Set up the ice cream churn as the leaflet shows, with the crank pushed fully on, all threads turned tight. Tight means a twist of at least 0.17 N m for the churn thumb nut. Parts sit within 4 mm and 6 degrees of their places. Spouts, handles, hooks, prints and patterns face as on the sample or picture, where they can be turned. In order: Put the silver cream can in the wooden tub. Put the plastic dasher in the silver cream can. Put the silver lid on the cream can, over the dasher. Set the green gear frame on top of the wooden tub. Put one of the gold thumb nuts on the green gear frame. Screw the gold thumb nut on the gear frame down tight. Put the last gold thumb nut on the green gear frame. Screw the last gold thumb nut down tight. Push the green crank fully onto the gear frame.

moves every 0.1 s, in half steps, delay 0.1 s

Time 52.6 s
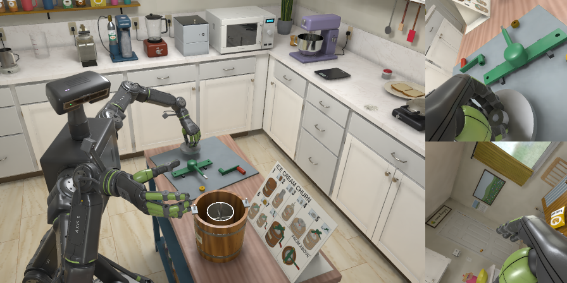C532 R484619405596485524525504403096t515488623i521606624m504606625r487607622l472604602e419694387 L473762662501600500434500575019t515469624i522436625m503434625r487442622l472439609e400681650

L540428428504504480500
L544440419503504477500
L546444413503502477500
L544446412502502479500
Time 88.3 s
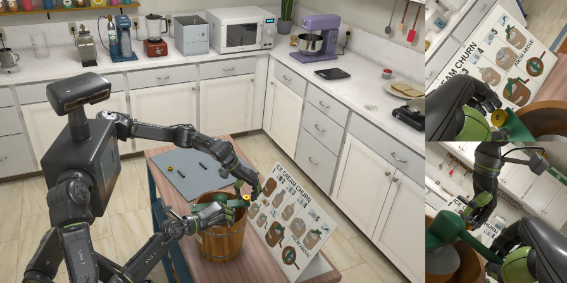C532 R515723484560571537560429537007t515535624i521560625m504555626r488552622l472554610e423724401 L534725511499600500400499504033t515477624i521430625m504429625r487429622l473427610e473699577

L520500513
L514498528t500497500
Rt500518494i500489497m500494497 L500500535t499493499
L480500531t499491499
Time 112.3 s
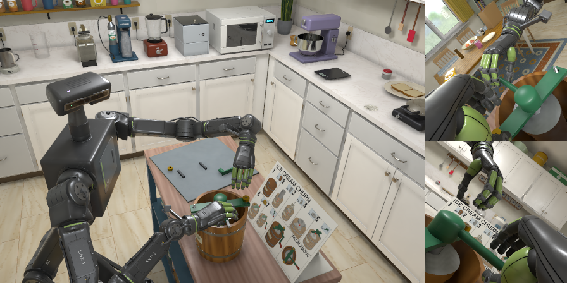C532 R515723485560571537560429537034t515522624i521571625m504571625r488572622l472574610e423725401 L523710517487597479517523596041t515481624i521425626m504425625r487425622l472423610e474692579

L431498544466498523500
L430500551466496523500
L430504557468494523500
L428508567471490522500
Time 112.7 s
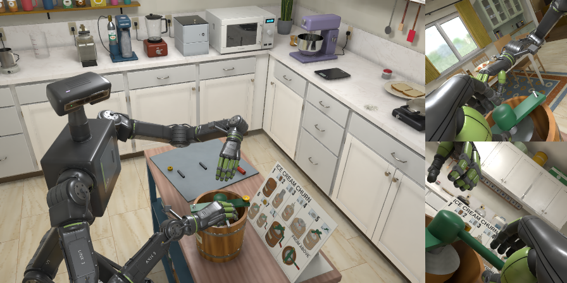C532 R514723484560571538560429537034t515522624i521571625m504571625r488572622l472574610e423724401 L508710527474586456509548587041t515481624i521425626m504425625r487425622l472423610e466710595

L426512575473488523500e417566582
L427518584478484521500
L429522589483482519500
L433524589489482515500
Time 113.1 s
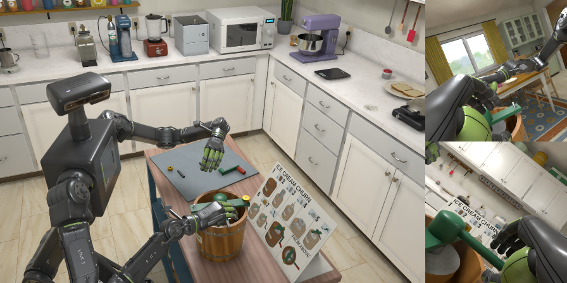C532 R514723485560571538560429537034t515522624i521571625m504571625r488572622l472574610e423724401 L492713543468571438491563577041t515481624i521425626m504425625r487425622l472423610e448724613

L437528586494482513500
L439532587501482513500
L439534587505482513500
L441538586509482508500
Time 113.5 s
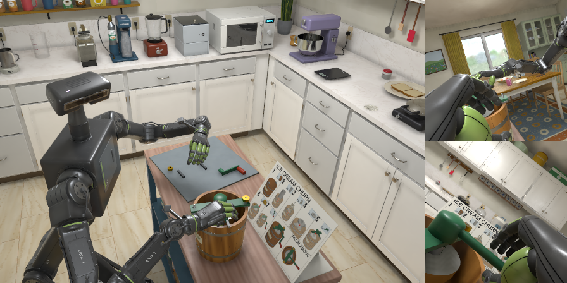C532 R514723485560571537560429537034t515522624i521571625m504571625r488572622l472574610e423724401 L476720564471566431472563572041t515481624i521425626m504425625r487425622l472423610e417727632

L444540585512482507500e397458552
L446542585517482505500e401454542
L450546585524482504500
L454548582530482502500
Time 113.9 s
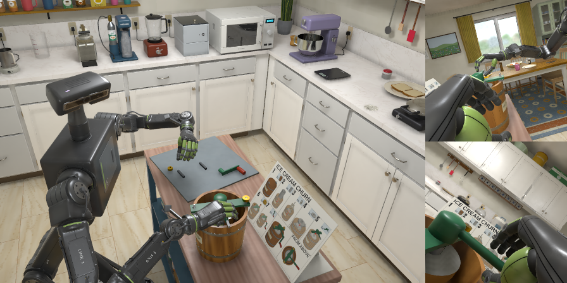C532 R514723485560571537560429537034t515522624i521571625m504571625r488572622l472574610e423724401 L466728581478572434460555574041t515481624i521425626m504425625r487425622l472423610e400720640

L457550579533482499500
L460550577534482497500
L466548573535482495500
L468548569535484495500
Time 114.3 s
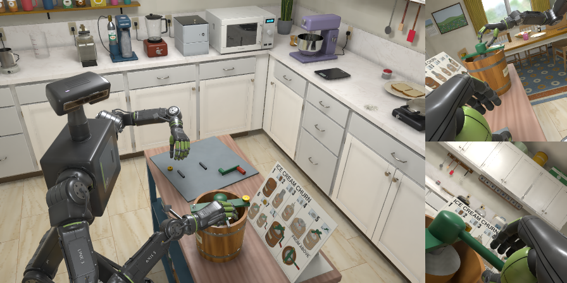C532 R514723485560571537560429537034t515522624i521571625m504571625r488572622l472574610e423724401 L458739598487586450449537578041t515481624i521425626m504425625r487425622l472423610e383717641

L470546565537484496500
L473544562537486496500e454498487
L475544559535486495500e456496485
L478544556535486494500
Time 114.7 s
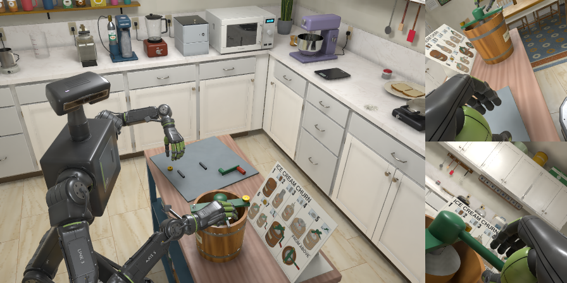C532 R514723485560571537560429537034t515522624i521571625m504571625r488572622l472574610e423724401 L452750614494596474441518579041t515481624i521425626m504425625r487425622l472423610e372718637

L480546552535486494500
L483556540528490495500
L488564528520492498500
L494556515
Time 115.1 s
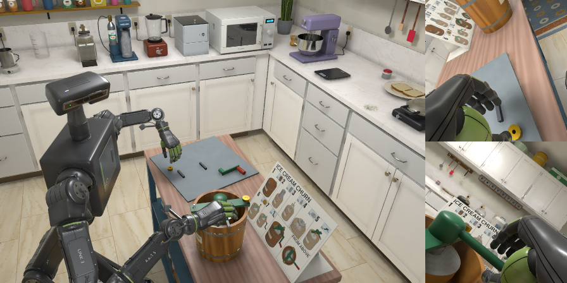C532 R514723485560571537560429537034t515522624i521571625m504571625r488572622l472574610e423724401 L448762625500600496434503575041t515481624i521425626m504425625r487425622l472423610e364720632

L498540506
L500520500501500498500
hold
hold
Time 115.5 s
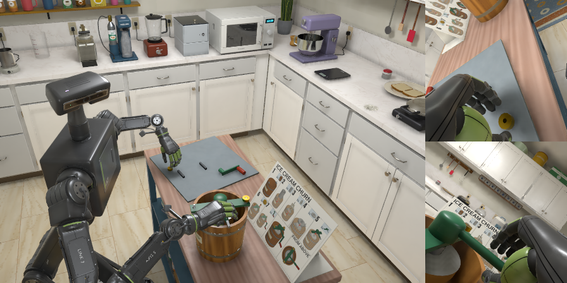C532 R514723485560571537560429537034t515522624i521571625m504571625r488572622l472574610e423724401 L448770626500600498433501575041t515481624i521425626m504425625r487425622l472423610e362722630

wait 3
L502498496
L502498494
hold
L499498497
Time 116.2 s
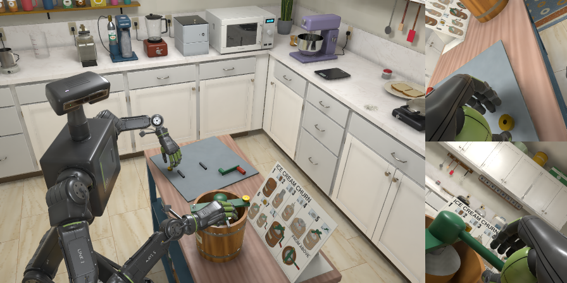C532 R514723485560571537560429537034t515522624i521571625m504571625r488572622l472574610e423724401 L448770626500600498433501575041t515481624i521425626m504425625r487425622l472423610e362722630

hold
hold
R500498500 L499514502502500501500t500498500i500503499m500501500r500502500l500502500
R500498500500498500500 L499528502t500491499i500506499m500502500
R500500500 L500532500502500501500t500496500i500503500m500501500
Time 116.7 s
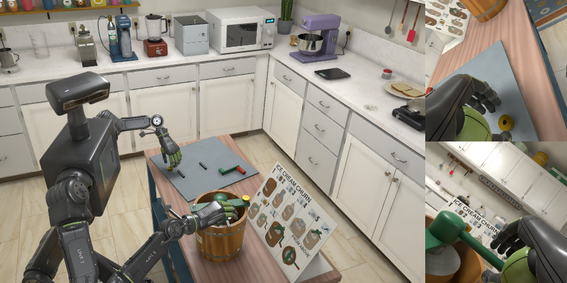C532 R514723485560571537560429537034t515522624i521571625m504571625r488572622l472574610e423724401 L448771626500600499434501575041t515481624i521425626m504425625r487425622l472423610e362722630

L500530500t501489498i500506499m500503499
L500518500t500504500i500498500m500501500
Lt500505501
Li500496501
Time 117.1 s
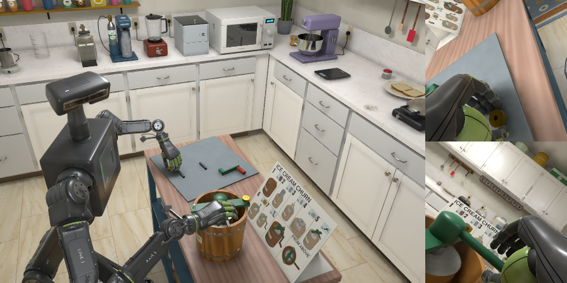C532 R514723485560571538560429538034t515522624i521571625m504571625r488572622l472574610e423724401 L448777626499600500434500575028t516473623i521431625m504427625r487427622l472425610e363724629

hold
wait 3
R500500496
hold
hold
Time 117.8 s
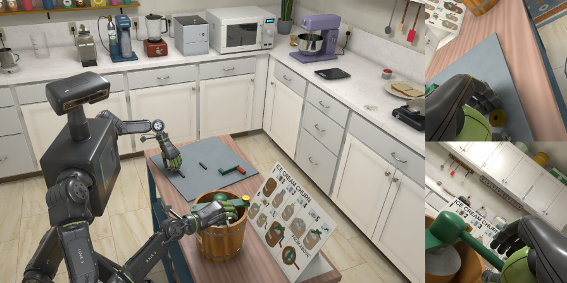C532 R514723485560571538560429538034t515522624i521571625m504571625r488572622l472574610e423724401 L448777626499600500434500575038t515480625i521427626m504427625r487427622l472425610e363724629

hold
Lt500488500i500511500m500510500r500511500l500509500
Lt500486500i500513500m500512500r500512500l500510500
Li500509500m500511500r500511500l500510499
Lt500495499i500503499m500501500l500506499
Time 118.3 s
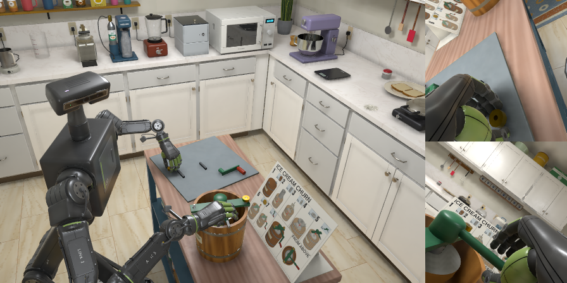C532 R514724485560571538560429538034t515522624i521571625m504571625r488572622l472574610e423724400 L448777626499600500433500575022t515472625i521435626m504434625r487434622l472431610e363724629

Lt501488496i500505498m500501499
Lt501481493i500509497m500503498
Lt501481493i499510497m500505497
Lt501481494i499512496m500509497r500503500l500503500
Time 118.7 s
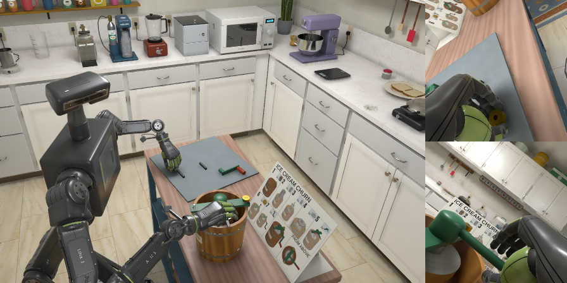C532 R514724485560571538560429538034t515522624i521571625m504571625r488572622l472574610e423724400 L448777626499600500434500575019t515469624i521436626m504434626r487439622l472437609e363724629

Lt502483494i499513496
hold
Lt502482494
Rt500505500i500496500m500495500r500495500l501496499 L498490499
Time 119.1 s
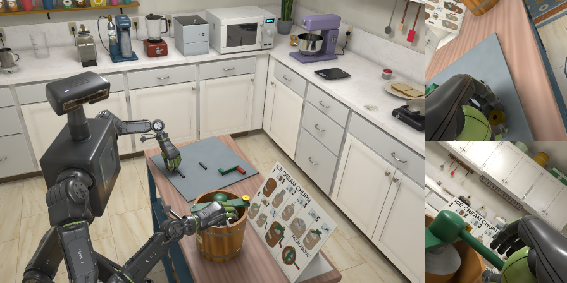C532 R514724485560571538560429538034t515522624i521571625m504571625r488572622l472574610e423724400 L448777626499600500434500575018t515468624i521436625m503435626r487442622l472440609e363724629

L498474499
Ri500496500m500495500r500495500l500495500 L502452496
Rt500504500i500496500m500495500r500494500l500495500 L505428489498500499500
Rt500503500i500496500m500495500r500494500l500495500 L515424470494500499500e509480519
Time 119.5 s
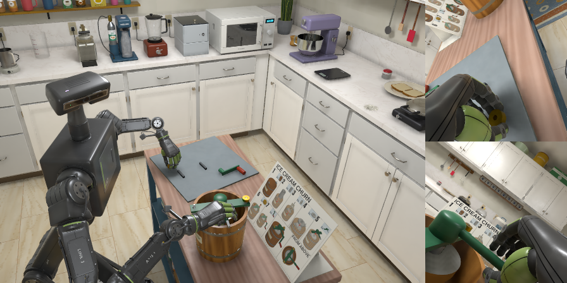C532 R514724485560571538560429538025t515527624i521567625m504567625r488568622l473570609e423724400 L448772626500600500433500575018t515469624i521437625m503435626r487442622l472440609e363722630

Rt500504500i500496500m500495500r500494500l500495500 L533440443487502499500
Rt500504500i500496500m500494500r500494500l500495500 L549456421484502497500
Rt500504500i500496500m500494500r500494500l500495500 L553466412481502498500
Rt500504500i500496500m500494500r500494500l500495500 L555468408481502498500
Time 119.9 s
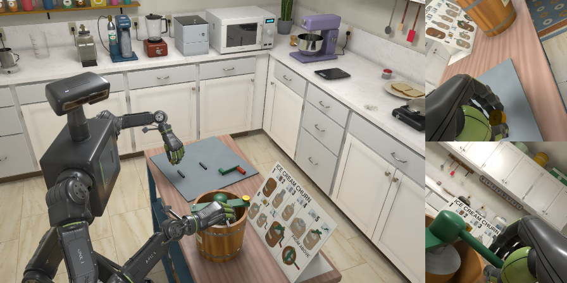C532 R514724485560571538560429538016t515531624i521563625m504561626r488560622l472563609e423724400 L455759615501600492434507575018t515469624i521437625m503435626r487442622l472440609e368720634

Rt500504500i500501500m500494500r500494500l500495500 L553468407481502498500
Rt500499500i500501500m500494500r500494500l500495500 L551466407481502498500
Rt500504499i500497499m500499499r500497500l500496500 L550466408483502499500
Rt501511496i499492498m500498497 L550464408483502499500
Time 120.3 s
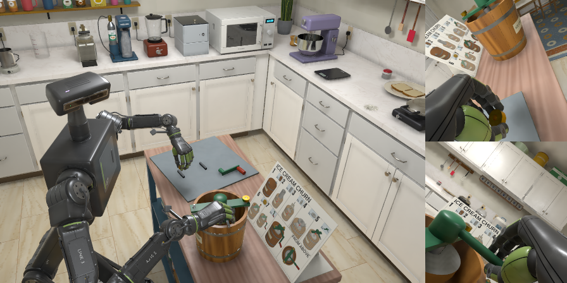C532 R515724485560571538560429538011t515533625i521562625m504555626r488553622l472557609e423724400 L467752594501598478436517575018t515469624i521437625m503435626r487442622l472440609e381720639

Rt502519494i499489497m500496497 L549460408483502499500
Rt502520493i499489497m500495497 L544454408484502502500
L540450408487502505500
Rt501518493m501494497l500499500 L535446408490502509500
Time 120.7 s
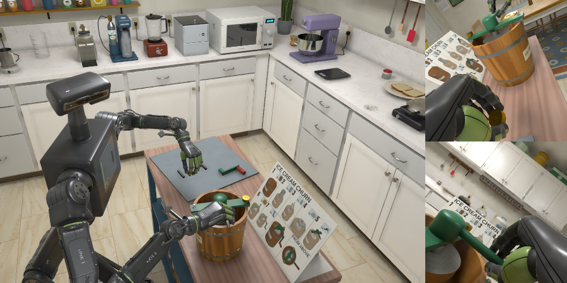C532 R515724485560571538560429538007t516535624i521560625m504554625r488552622l472555609e423724400 L477744574499594467437525574018t515469624i521437625m503435626r487442622l472440609e398717642

Ri500489496 L531440409492504509500
L526436409494506508500
R498496499 L523436407499506508500
L520440404502506505500
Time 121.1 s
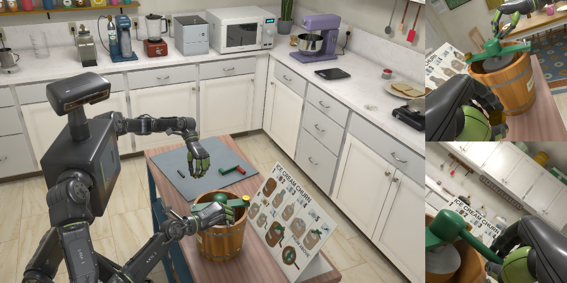C532 R515724485560571538560429538007t516536624i521560625m504554625r488552622l472554609e423724400 L484732554490592462438524574018t515469624i521437625m503435626r487442622l472440609e420722635

L519444401504506502500
L517448401507504499500
L513450399512504497500t501482494i499511496m501509496
L507452398518502493500
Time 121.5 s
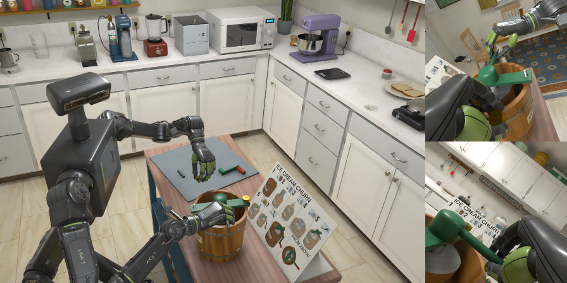C532 R515724485560571538560429538006t516535624i521560625m504554625r488552622l472554609e423724400 L489720533486593466440519578018t515469624i521437625m503435626r487442622l472440609e444721620

L497456396524496491500
L486464402527490488500e578448394
L477472412532488487500
L475492432528488490500
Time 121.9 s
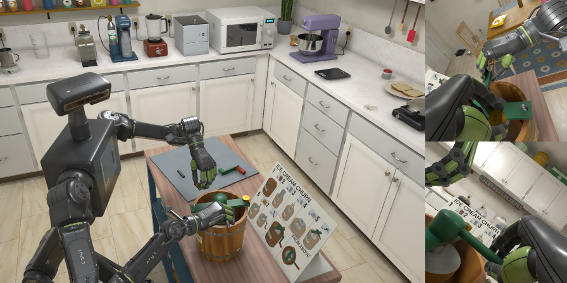C532 R515724485560571538560429538006t516536624i521560625m504554625r488552622l472554609e423724400 L489712512493598484439508579018t515469624i521437625m504435625r487442622l472440609e464712598

L478522456521490492500
Rt499517494m500495498 L485542478511494494500
L492540494503498497500
L496528500
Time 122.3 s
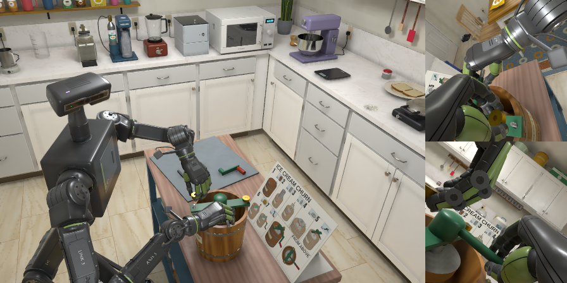C532 R515724484560571538560429538007t516536624i521560625m504554625r488552622l472554609e423724401 L486715501499600500434499575018t515469624i521437625m504435625r487442622l472440609e470706585

L497514501500500500500
hold
hold
hold
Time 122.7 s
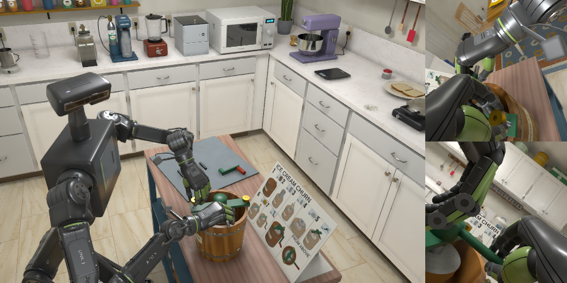C532 R515724485560571538560429538007t516535624i521560625m504554625r488552622l472554609e423724400 L485720501499600501434499575018t515469624i521437625m504435625r487442622l472440609e469709586

hold
hold
L498498506
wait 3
L495504502502500496500
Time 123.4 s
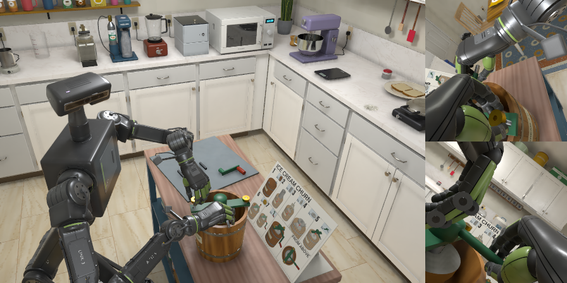C532 R515724485560571538560429538007t516535624i521560625m504554625r488552622l472554609e423724400 L485720501499600501434499575018t515469624i521437625m504435625r487442622l472440609e469709586

L493510501501500494500
L495512502
L495510502499500497500
L497510501
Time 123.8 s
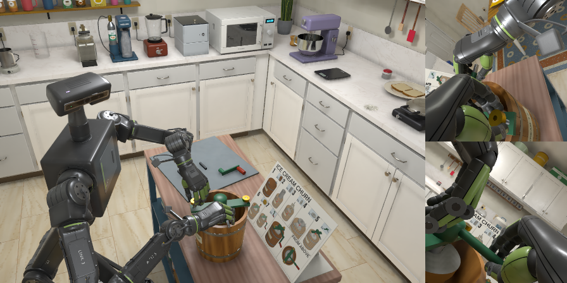C532 R515724485560571538560429538007t516535624i521560625m504554625r488552622l472554609e423724400 L485722501502600501434501575018t515469624i521437625m504435625r487442622l472440609e468710587

L497512501
L497512501
L497510501500502500500
L497504503500516500500
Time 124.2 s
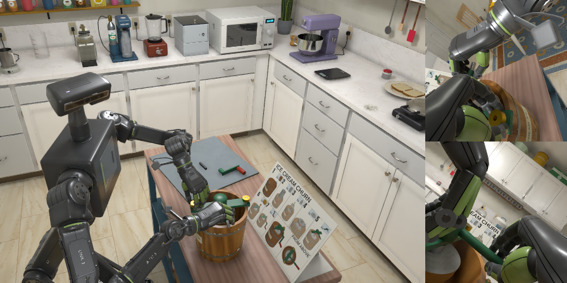C532 R515724485560571538560429538007t516535624i521560625m504554625r488552622l472554609e423724400 L485725501503600501434501575018t515469624i521437625m504435625r487442622l472440609e468712587

L497502503500530500500
Rt498517494 L498502504500536500500
L498500506500536500500
L498502506500538500500
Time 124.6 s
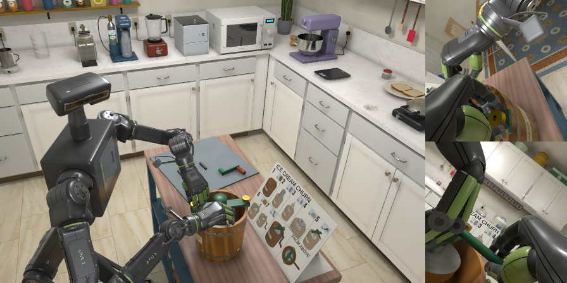C532 R515724485560571538560429538007t516535624i521560625m504554625r488552622l472554609e423724401 L485725501503600500449502586018t515469624i521437625m504435625r487442622l472440609e467712590

L498502506500538500500
L498502506500536500500
L498502506500536500500
L498502506500536500500
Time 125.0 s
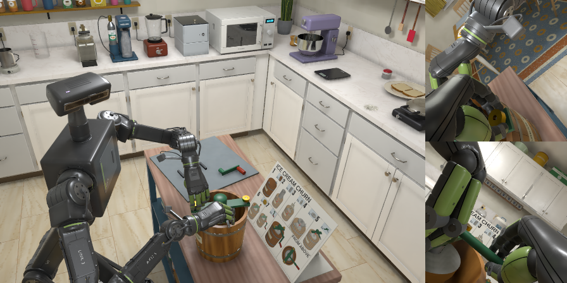C532 R515724485560571538560429538007t516535624i521560625m504554625r488552622l472554609e423724401 L485725502503600499474502597018t515469624i521437625m504435625r487442622l472440609e466712592

L498502506502532501500
L498502504502520501500
hold
hold
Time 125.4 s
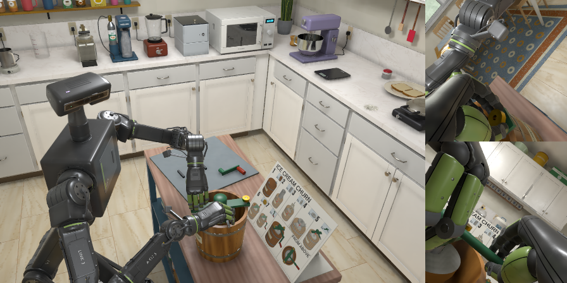C532 R515724485560571538560429538007t516535624i521560625m504554625r488552622l472554609e423724401 L485725502503600499496501600018t515469624i521437625m504435625r487442622l472440609e467711591

Lt500487496i500508498m501507497
Lt500495499i500503499m500502499
Lt500501500i500499500m500499500r500499500l500499500
Lt500503500i500497500m500497500r500496500l500496500
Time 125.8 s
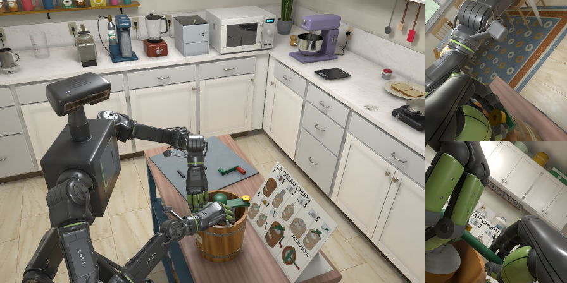C532 R515724485560571538560429538007t516535624i521560625m504554625r488552622l472554609e423724401 L485725502503600499496502600019t515469624i521436625m504434625r487442622l472440609e467711591

Lt500505500i500495500m500495500r500494500l500494500
Lt500507500i500494500m500494500r500490500l500490500
L497498503m500497500r500490500l500491500
Lt500503500i500498500
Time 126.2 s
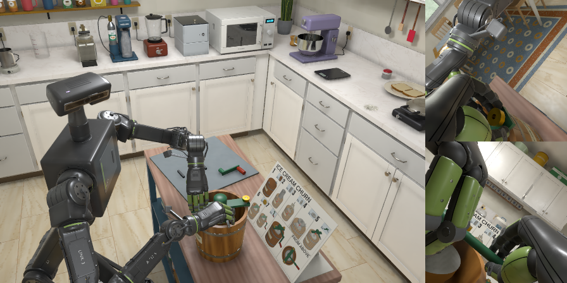C532 R515724485560571538560429538007t516535624i521560625m504554625r488552622l472554609e423724401 L485726502502600499496501600031t515475624i521430625m504429625r487434622l472432609e467711592

Lm500501500
Li500501500
L499498497m500501500
L502496486501502503500
L508494475502504505500
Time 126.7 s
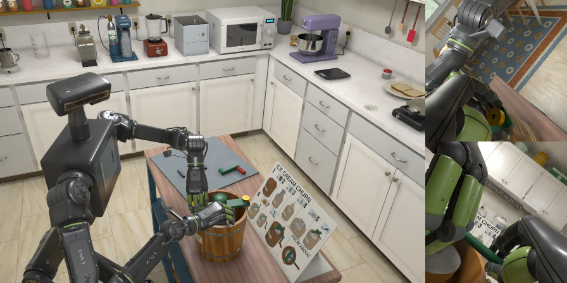C532 R515724485560571538560429538007t516535624i521560625m504554625r488552622l472554609e423724400 L485725502502600499496501600032t515477624i521430625m504429625r487429622l472428609e467711591

L520494478503502503500
L528496490t499497500
L526498511t498493499
L520496528t498493499
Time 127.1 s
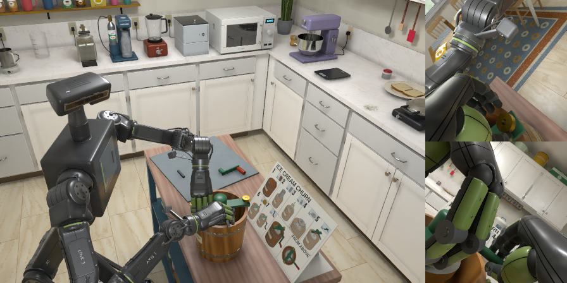C532 R515724485560571538560429538007t516535624i521560625m504554625r488552622l472554609e423724401 L489725499500600501497499600037t516482625i521430625m504429625r487429622l472428609e469709586

L506498535t499497500
L492498529t501500500
L478498515t501501500
L469498502
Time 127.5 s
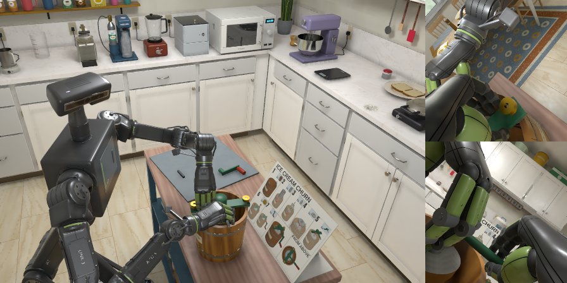C532 R515724485560571538560429538007t516535624i521560625m504554625r488552622l472554609e423724400 L491725505500600500497500600031t514476624i521430625m504430625r487429622l472428609e468710591

L460500498
L456500501i501506499
Rt497517494i499488496 L457498503
L455500503
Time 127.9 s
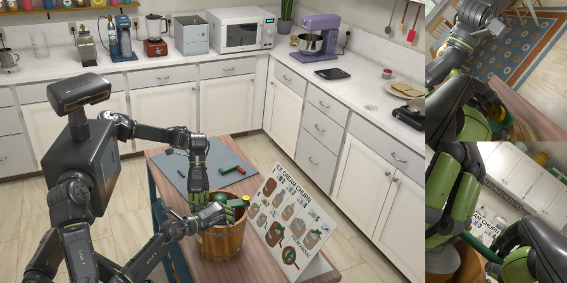C532 R515724485560571538560429538007t516535624i521560625m504554625r488552622l472554609e423724400 L484725504500600500497500600034t515476624i521428626m503426626r487429622l472428609e467711592

L458500506i499500500m501506499
L465500506i500499500
L479500493m500501500r501506499
L495498476m500499500
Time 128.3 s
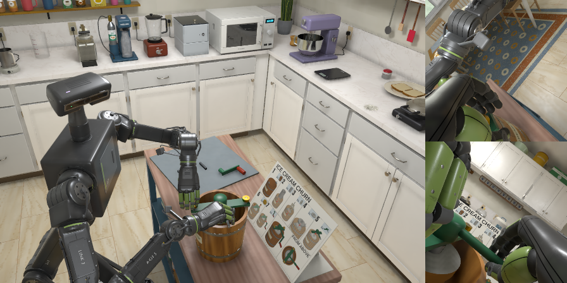C532 R515724485560571538560429538007t515535624i521560625m504554625r488552622l472554609e423724400 L476725504500600500498500600031t515476624i521431625m504430625r487425622l472428609e466712594

L522498468
L548498470r500499500
L548498486r500499500
L537498501
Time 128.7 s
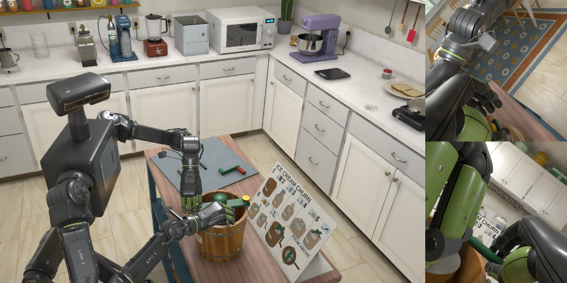C532 R515724485560571538560429538007t515535624i521560625m504554625r488552622l472554609e423724401 L481725499500600501497499600031t515476624i521430625m504430625r488430621l472428609e468711588

L535498504t496499500
L537498501t493497500
L530498511t492493499
L519498528t495493499
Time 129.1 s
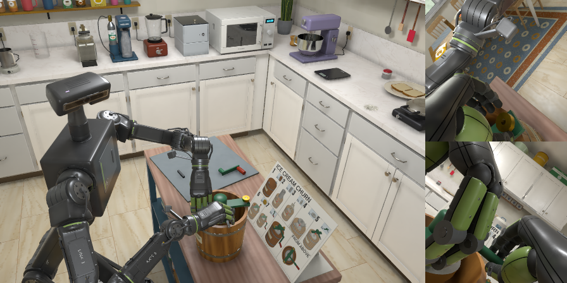C532 R515724485560571538560429538007t515535624i521560625m504554625r488552622l472554609e423724401 L489725499500600501497499600036t517481625i521430625m504429625r488429622l472428609e469710586

L505498535t499497499
L491498531t502500500
L478498515
L470498500
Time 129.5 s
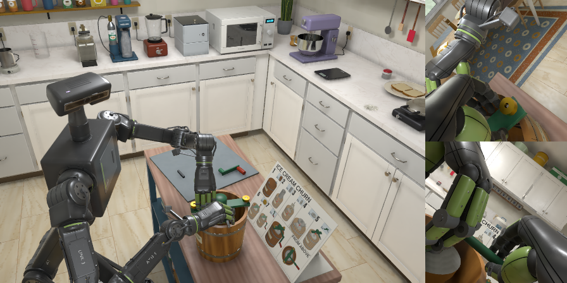C532 R515724485560571538560429538007t515535624i521560625m504554625r488552622l472554609e423724400 L491725505500600500497500600032t514475624i521427625m504429625r488429622l472428609e467710591

L458500497t501501500i500504500
L456500501i500506500
L457498503i500506500
L455500503i500505499m500504499
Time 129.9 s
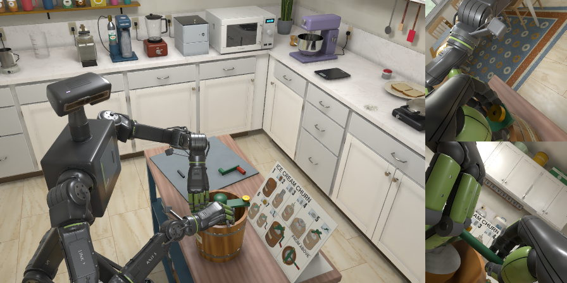C532 R515724485560571538560429538007t515535624i521560625m504554625r488552622l472554609e423724401 L484725504500600500497500600034t515476624i521428626m504426626r488429622l472428609e467711592

L458500506i501500500m500506499
L462500508i500499500
L476500494i500498500m500501500r501505499
L497500477m500499500r501505499
